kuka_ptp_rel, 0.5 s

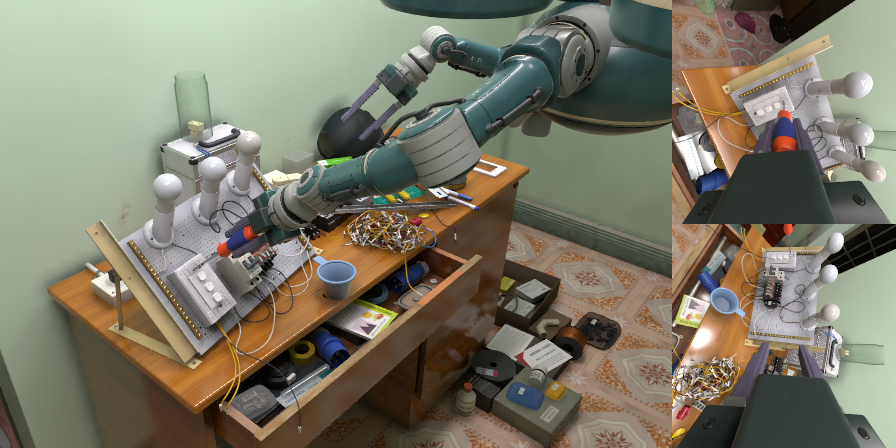R joints 52 8 -57 88 -137 64 127, 439 96 431, 43 57 -69, 75 19 63, 42. L joints -7 80 -25 92 -153 17 -47, 395 465 343, 75 13 -65, 66 -19 72, 25. Torso joints 685. Camera -317 1025 909, 56 -65 -51, -75 -66 0

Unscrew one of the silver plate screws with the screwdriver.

L: PTP_REL {A1 18.03, A2 2.74, A3 -20.14, A4 0.22, A5 -0.92, A6 0.28, A7 -58.69}
L: GRIP(0.0)
